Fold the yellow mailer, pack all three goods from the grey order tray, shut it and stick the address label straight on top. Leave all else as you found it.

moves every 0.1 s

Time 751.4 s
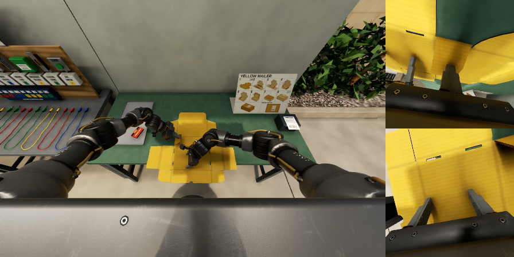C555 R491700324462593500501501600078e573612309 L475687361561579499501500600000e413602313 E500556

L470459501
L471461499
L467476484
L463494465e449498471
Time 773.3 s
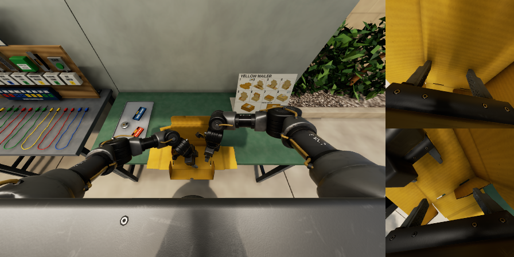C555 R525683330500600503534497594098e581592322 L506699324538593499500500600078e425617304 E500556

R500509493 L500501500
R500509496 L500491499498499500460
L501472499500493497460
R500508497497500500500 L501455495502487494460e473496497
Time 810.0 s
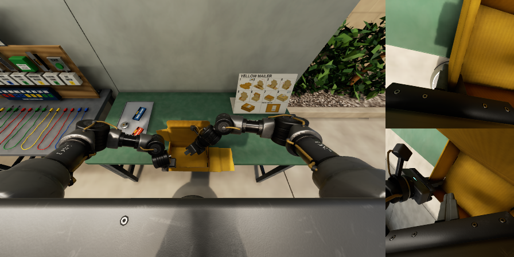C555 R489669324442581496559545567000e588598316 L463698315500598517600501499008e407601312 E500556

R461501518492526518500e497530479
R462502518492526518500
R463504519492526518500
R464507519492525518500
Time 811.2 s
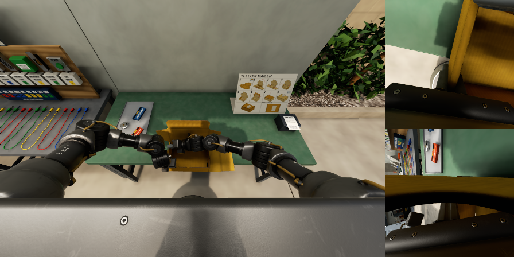C555 R463676338421557521561576524000e574620300 L463698315500598518600501499008e407601312 E500556

hold
hold
hold
R500500499 L500500499
hold
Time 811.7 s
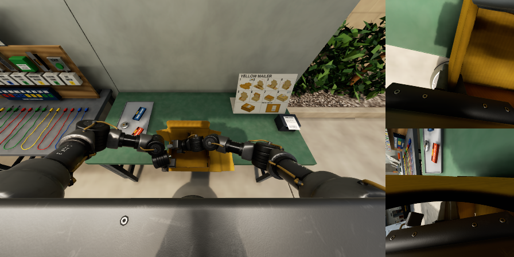C555 R463677337421557521561575524000e574620300 L463698315500598518600501499008e407601312 E500556

hold
hold
R500502501 L500499500500500500508
R500504501
R500505500
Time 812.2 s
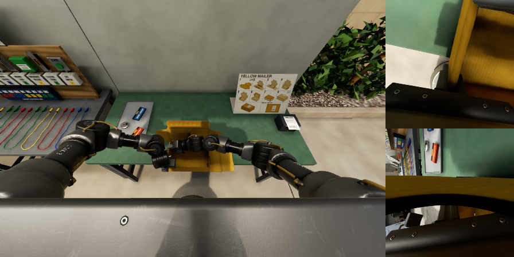C555 R463677338421557521561575524000e574620300 L463698315499598517600501499009e407601312 E500556

R500506500
R500506500 L500501500
R500507500e497499502
R500509500 L500501500
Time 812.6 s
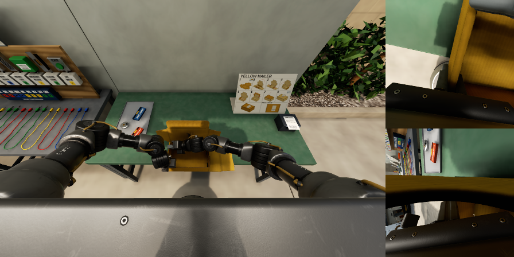C555 R463679338420557521560576524000e573620300 L463698315500598518600500499009e407601312 E500556

R500510500 L500500500500500500500
R501510500
hold
R500509501
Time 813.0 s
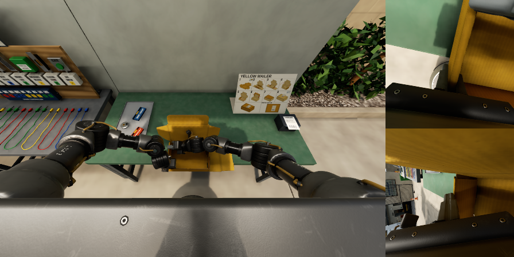C555 R462679338420556521560576525000e573620300 L463699315500598518600500499009e407601312 E500556

R500509501499500498500
hold
hold
R500501501 L500500500500500500510
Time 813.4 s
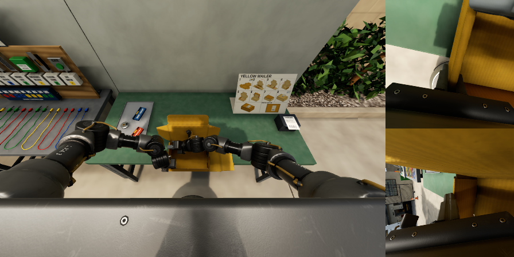C555 R462679338420556520559577524000e573620300 L463699315500598518600500499009e407601312 E500556

R502493500 L500500500500500500505
R508483496
R515477490501498498500
R522478485504491494500 L500499500
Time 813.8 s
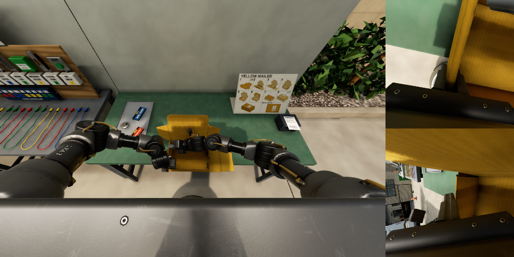C555 R465674336421558520561575524000e578619300 L463698315500598518600500499015e407601311 E500556

R528484483507482488500
R532491484508476484500
R534496485509474482500e512462531
R536498485509474481500
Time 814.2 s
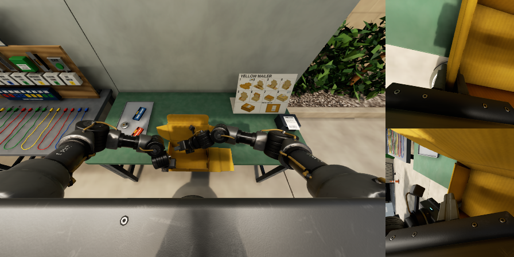C555 R476670330429570506564560548000e585609309 L463698315500598518600500499015e407601312 E500556

R537498485509474481500
R538498485509474481500
R538498485509473481540
R538498486509473481540
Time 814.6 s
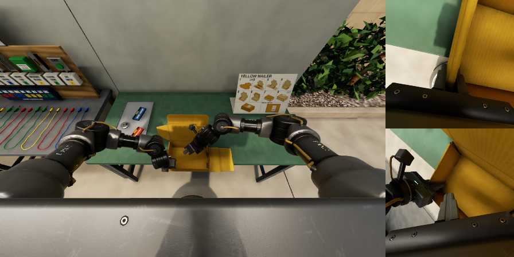C555 R489669325445583497557541571000e587596317 L463698315500598518600500499014e407601312 E500556

R537498487509473481540
R538499489509474480540
R540500492509474480540
R541502498509474481540e484473515
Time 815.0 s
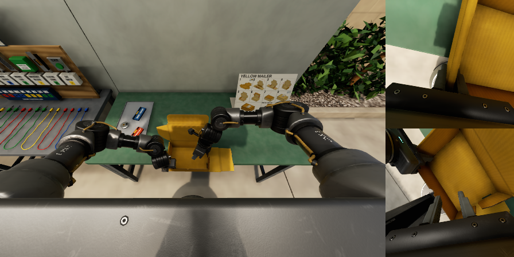C555 R505669320472596493534517593044e583586323 L463698315500598518600500499014e407601312 E500556

R540504503509474481540
R538507509508475482540
R535510512507478484500e485484508
R529516514505486489500e493491504
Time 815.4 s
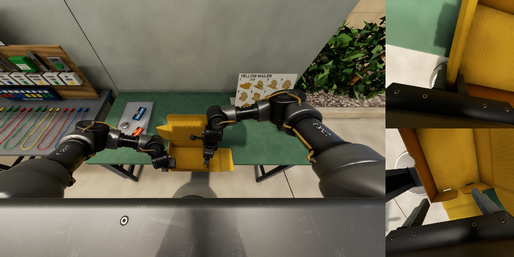C555 R519671323495600498504502600098e578578327 L463698315500598518600500499014e407601312 E500556

R522521512e501502499
R512521508
R505518504
R500513501
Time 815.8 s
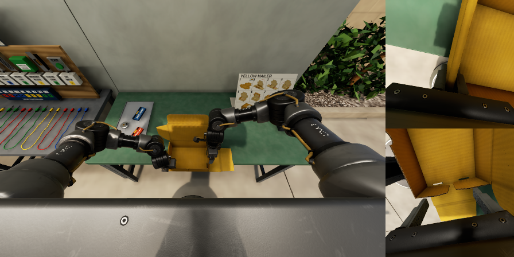C555 R525678326500600500499500600098e578580327 L463698315500598518600500499014e407601312 E500556

R499511500
R500509500
R500508500
R500506500
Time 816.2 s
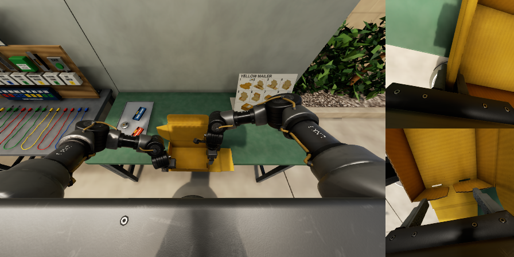C555 R525682326500600500499500600098e578583326 L463698315500598518600500499014e407601312 E500556

R500506500500500500494
R500507500
R500508500500500500487
R500508500499501500500
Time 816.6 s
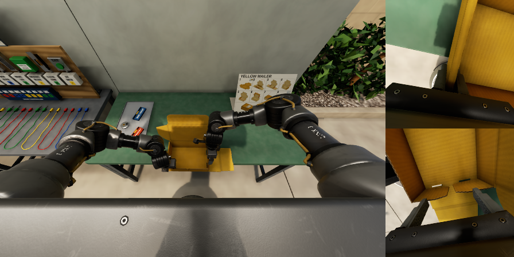C555 R525682327500600500499500600097e578583326 L463698315500598518600500499014e407601312 E500556

R500509500499501500480
R500510500499502500500
R500510500 L500500501499500500493
R500507500 L500500501499500500493
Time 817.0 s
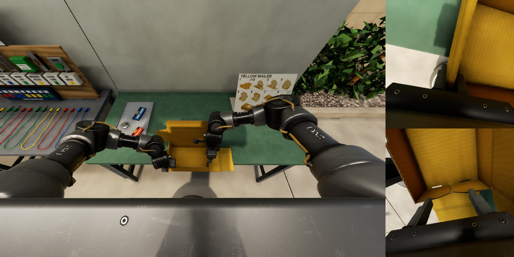C555 R525683327500600499500501600079e578584326 L463698315500598518600500499012e407601312 E500556

L501500501500500500494
L502500501500500500495
hold
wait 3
R501499500
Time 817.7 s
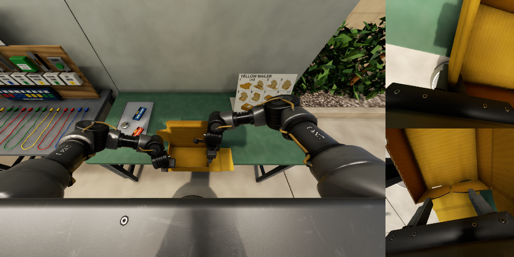C555 R525683327500600499500501600079e578584326 L463698315500598518600500499008e407601312 E500556

R503491499500501500460
R514484496500500500460
R526481492501499500460
R537487489505491502460
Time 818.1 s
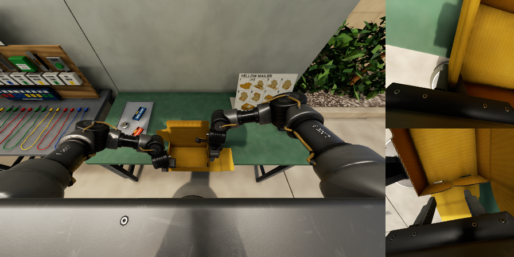C555 R529678325500600500500500600055e583581325 L463698315500598518600500499008e407601311 E500556

R541495490510482505460
R544500491515474508460e570497475
R543502491517470510500e579499463
R540503491518469510500e580499454
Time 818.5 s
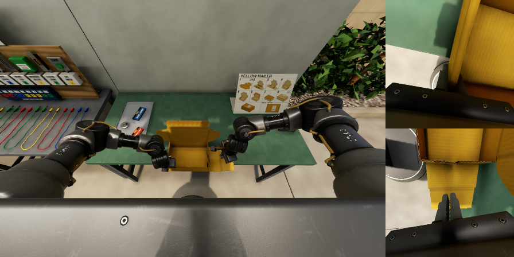C555 R545677321489598515472483594000e607579317 L463698315500598518600500499008e407601312 E500556

R537505491518470509500e576501445
R533511492517472509500e566506440
R530517493517472509500e555510439 L500500500
R528523494518471510500e541511446
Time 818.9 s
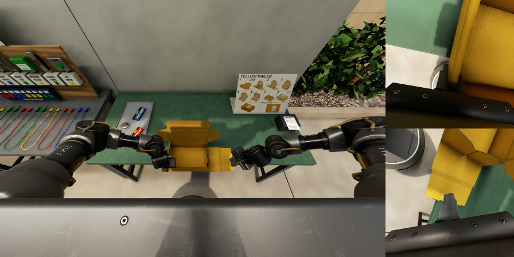C555 R557681318470591527443460572000e632581297 L463698315500598518600500499008e407601312 E500556

R529527494520468510500e529512453
R528530494521467511500e519515461
R526532492521466511500e508519472
R517534492519469510500e498527480
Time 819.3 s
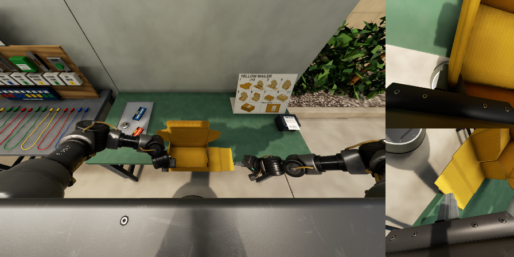C555 R567690316450580531429441537000e640586282 L463698315500598518600500499008e407601312 E500556

R502538493516474509500e485535490
R489536496511482506500
R485528498506490503500
R489517500
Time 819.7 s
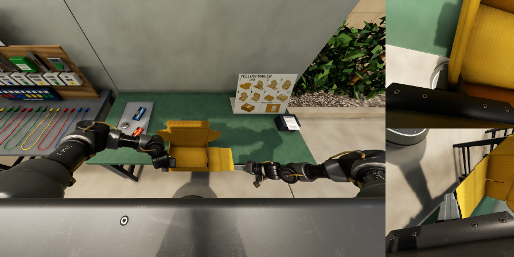C555 R566705313432569526429429501000e634598281 L463699315500598518600500499008e407601312 E500556

R495508500
R499503500500501500500
hold
hold
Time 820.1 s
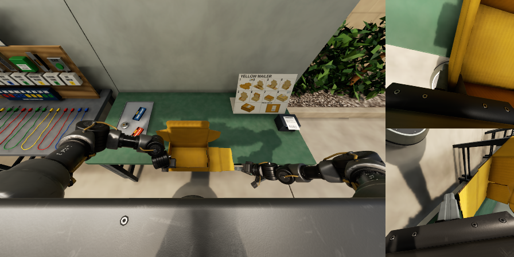C555 R565707314432568527429429501000e632600281 L463699315500598518600500499008e407601312 E500556

R495487500
R489473499500500501500
R484457499500500505500
R477451499500500510500
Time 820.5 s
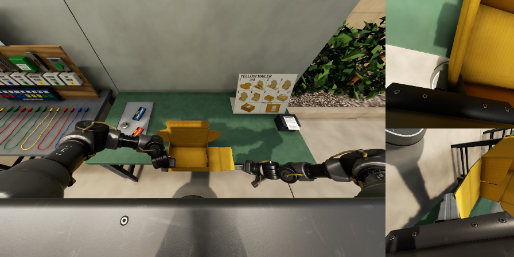C555 R562699313431567527430428501000e636595280 L463699315500598518600500499008e407601311 E500556

R471452501500500515500
R465458502500500517515
R462472503500500518500e493509503
R461485503501500517537e485519505
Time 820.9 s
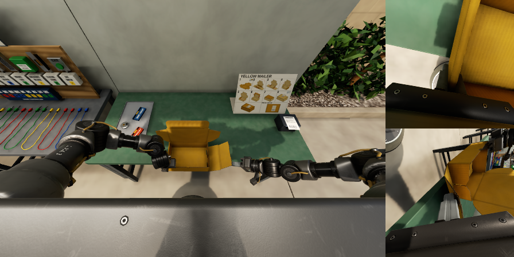C555 R551683314419552528446416502002e638593280 L463699315500598518600500500008e407601312 E500556

R463497502501500516500
R466501501501500514540
R469502501500500511528
R468501501500499508537
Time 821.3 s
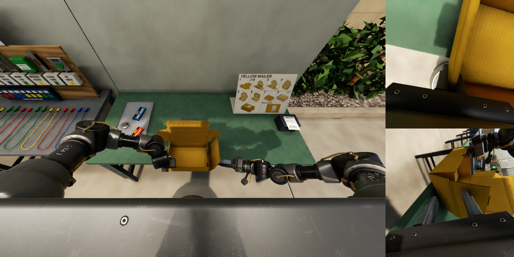C555 R538682314411536528462407501058e631602281 L463699315500598518600500500008e407601312 E500556

R461500501499496505500
R455500501497492502507
R461504501495491489500
R475509501494491474489e483476545
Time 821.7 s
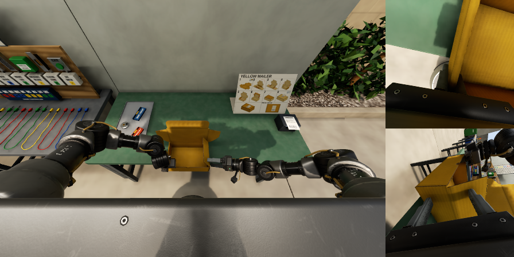C555 R524682315408533521466406501079e622606287 L463699315500598518600500499008e407601312 E500556

R486512500495491465500
R492514500494492464488
R495517499494494465500
R496518499494495466490
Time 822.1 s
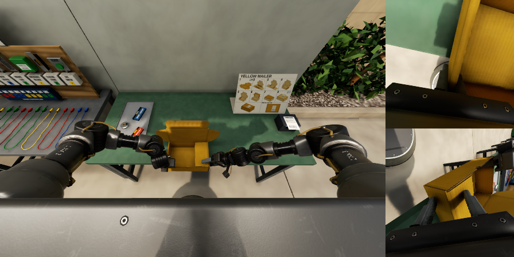C555 R519687315432573507427432502060e614595305 L462699315500598518600500499009e406601312 E500556

R499520499495496461490
R500518499495498458490e412483549
R503519501498499459490e404489538 Le504498503
R503519502499500465494e409498522
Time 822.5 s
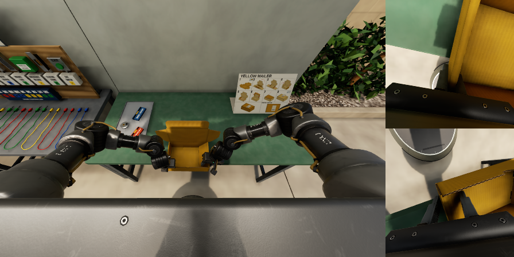C555 R520693315477597500403477502041e586588322 L462698315500598519600500499009e406601312 E500556

R502515501500500476500
R501509501501501487488
R504505500501500495500
R504503500501500499490
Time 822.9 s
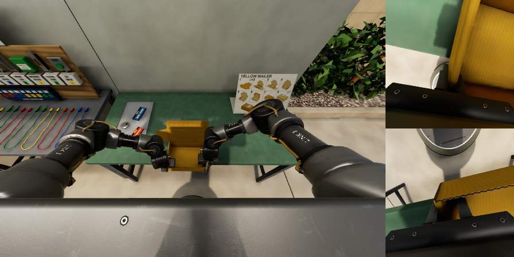C555 R521696315500600500400500502028e569588324 L462698315500598519600500499009e407601312 E500556

R506503500500500500490
R508502500500501500490
R509502500500501499490
R508502500500501498490
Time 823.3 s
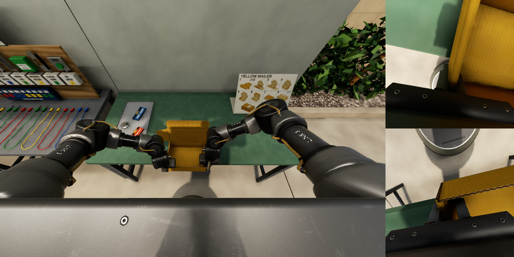C555 R523696315498600500400498502023e572588324 L463698315500598518600500499009e408601312 E500556

R506502501500500497490
R504502501500500497490
R504503501500501497490
R504503500500501498490
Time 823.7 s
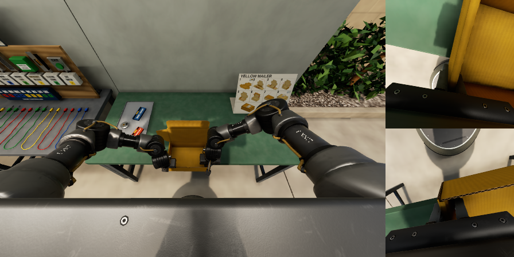C555 R523696315498600500400498501019e573588324 L463698315500598518600500499008e408601312 E500556

R503503500500501498490
R503503500500500498491
R502503500500500498492
R501503500500501498494
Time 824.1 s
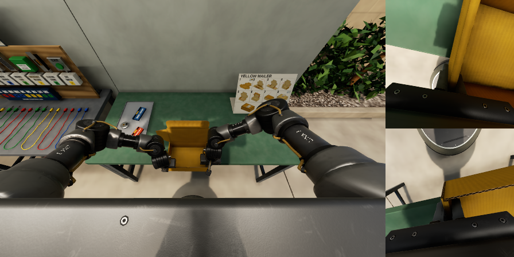C555 R524696315499600500400499501009e572588324 L463698315500598518600500499009e407601312 E500556

R500503501500501499495
R500503501499501500495
R500503501500500500497
R500504501
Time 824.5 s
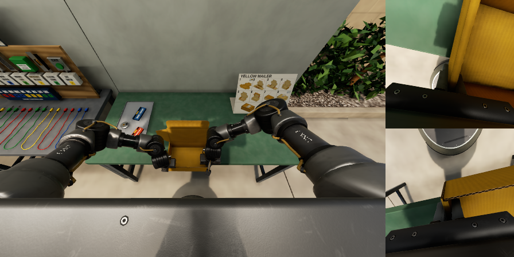C555 R524696315500600500400500501009e572588325 L463698315500598518600500499008e407601313 E500556

R500507500
R500509501
R500511501499501500507
R500512501499501500500
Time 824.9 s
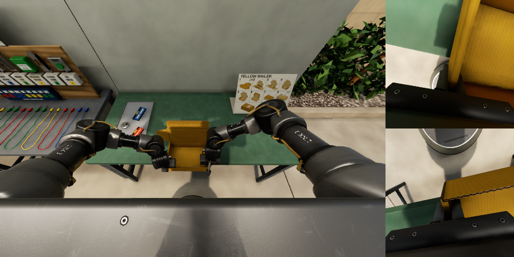C555 R524697315501600501400501501010e571589325 L463698315500598518600500500009e407601313 E500556

R500508500499501501512
hold
hold
R501500500501500500500
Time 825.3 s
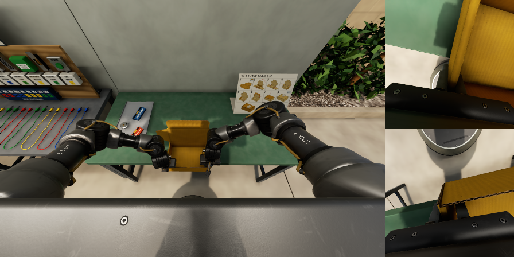C555 R524699315500600500400500502022e571590323 L463698315500598518600500499008e407601312 E500556

R500500500
hold
hold
hold
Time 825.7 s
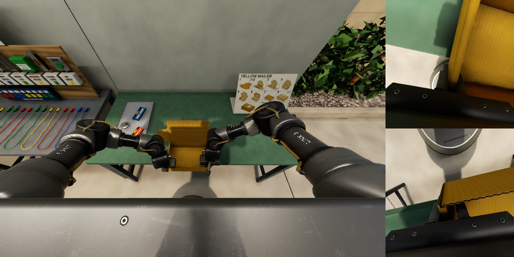C555 R524699315500600500400500502022e571590323 L463698315500598518600500499008e408601312 E500556

R500498500500500500524
R498495500
R495490500
R494488500
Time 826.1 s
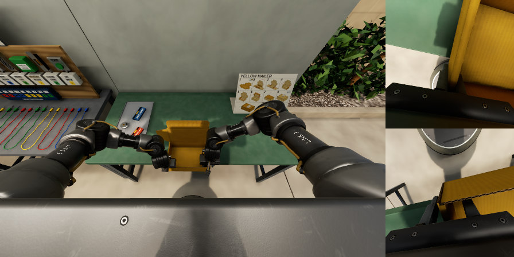C555 R523697315500600500400500502046e571589324 L463698315500598518600500499008e407601312 E500556

R495491500
hold
hold
hold
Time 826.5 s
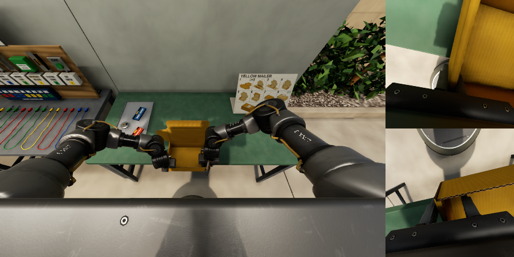C555 R522695315500600500400500502046e570588324 L463698315500598518600500499008e407601312 E500556

R500486500
R500473501
R501466507504500504500
R503469512508500507500
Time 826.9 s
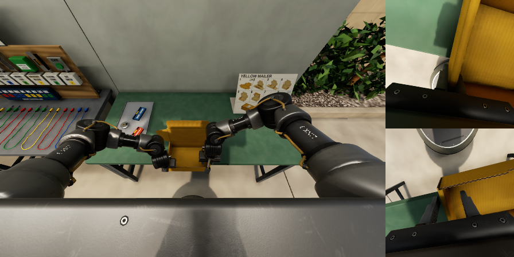C555 R522686316497600503400497502046e573583326 L463698315500598518600500499008e408601312 E500556

R506472520512501510500e535480503
R507474525513501511460e537482500
R506484524509501508460e529487499
R502494518504500504460
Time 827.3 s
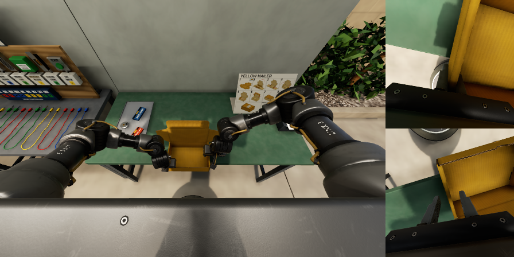C555 R524677325486598517401485502035e585576327 L463698315500598518600500499008e407601312 E500556

R499503511501500501460
R499507505500500500473
R500509500
R501508499
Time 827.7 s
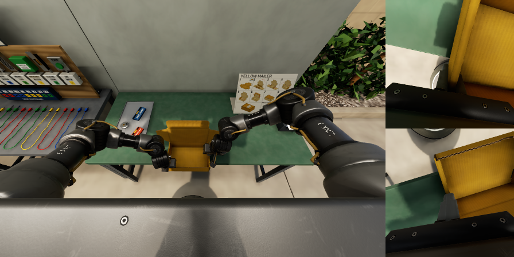C555 R524680327486597517401485502000e586577326 L463698315500598518600500499009e408601312 E500556

R500507499
R500506500
R500507500
hold
